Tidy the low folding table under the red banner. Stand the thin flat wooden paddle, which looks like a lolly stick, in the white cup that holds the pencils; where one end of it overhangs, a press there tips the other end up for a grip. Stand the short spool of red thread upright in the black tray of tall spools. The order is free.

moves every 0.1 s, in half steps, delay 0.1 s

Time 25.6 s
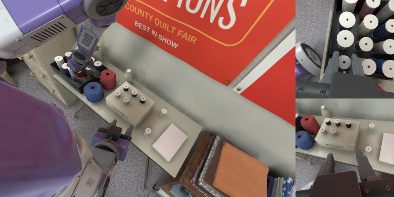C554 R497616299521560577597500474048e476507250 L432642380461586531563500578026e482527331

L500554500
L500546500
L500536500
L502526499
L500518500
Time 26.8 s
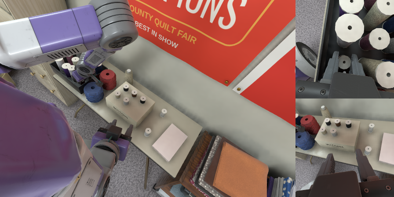C554 R497616299521560577597500474048e476507250 L432657379461587531563500578026e488546332

hold
L500492500
L500476500
L498458501
L498444501
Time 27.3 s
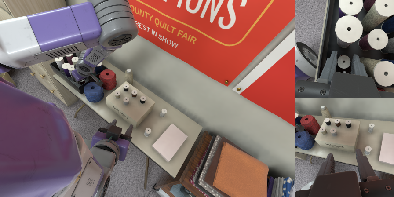C554 R497616300521560577597500474048e476507250 L432655379461587531563500578033e488543332

L500432500
L500422500
L501420502
L500422504
L500434504
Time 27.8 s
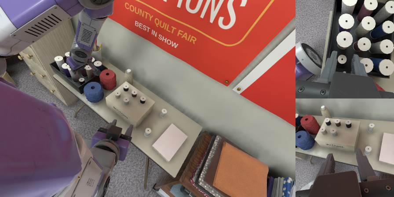C554 R497616299521560577597500474048e476507250 L433636380462587532563500578033e477520331

L500448504e442436500
L500464504
hold
hold
hold
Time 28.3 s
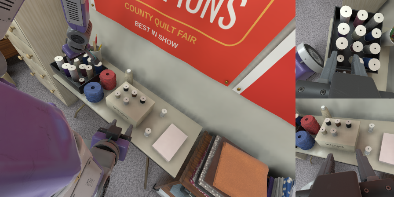C554 R497616299521560577597500474048e476507250 L433623381461587531563500578033e464505331

L500500500
hold
hold
hold
hold
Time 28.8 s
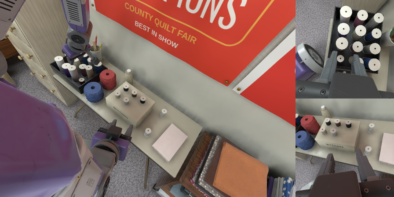C554 R497616299521560577597500474048e476507250 L433623381461587531563500578033e465505331

hold
hold
hold
hold
hold
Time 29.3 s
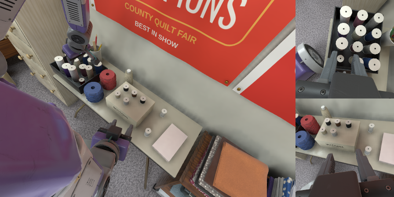C554 R497616299521560577597500474048e476507250 L433623381461587531563500578033e465505331

done
